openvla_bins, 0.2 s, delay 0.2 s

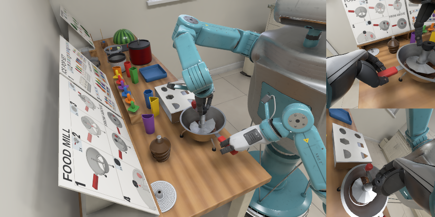R 150 1 737, 8 77 63, 52 -57 64, 25, tips 15 26 125, 24 65 126, 6 65 126. L 217 124 662, -15 40 90, 89 -34 30, 18, tips 15 -27 124, 23 -60 126, 6 -61 125. Base. Camera 1404, -8 -77 -63

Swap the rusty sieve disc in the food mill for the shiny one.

128 128 128 133 186 175 106 128 124 128 127 134 127 128 133 128 128 128 128 128 128 128 10 128 128 128 128 128 128 128 128 128 128 128 128
